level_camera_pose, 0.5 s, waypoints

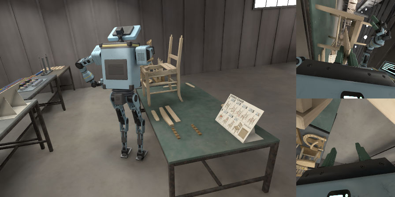R -260 461 2472, -23 91 35, -62 14 -77, 60. L -535 633 2286, 98 1 19, 1 -100 0, 14. Base. Camera 1517, -3 36 93, 100 8 0
R435615868477591535438514423060 L366658821598501519501400500014 B500500500

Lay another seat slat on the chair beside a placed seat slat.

R428618858479594526452513413082 L368652815598500519500400500000
